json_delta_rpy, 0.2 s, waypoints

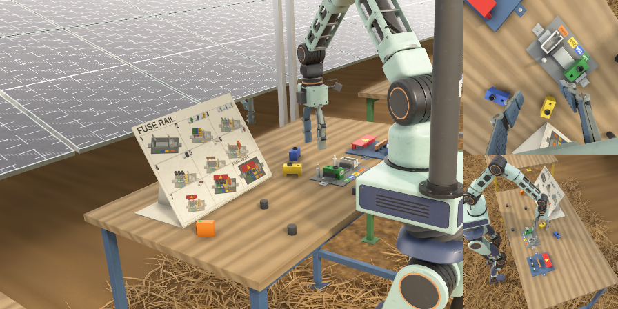R 476 -241 951, -1 1 -100, -88 47 1, 80. Base. Camera -459 1144 1491, 65 -69 -32, -74 -66 -8

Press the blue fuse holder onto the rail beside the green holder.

{"arm": {"position": {"x": 85.4, "y": -37.6, "z": -0.4}, "rotation": {"roll": -0.1, "pitch": -0.5, "yaw": -27.2}}, "base": {"forward": -0.1, "left": 0.0, "turn_left": 0.0}}
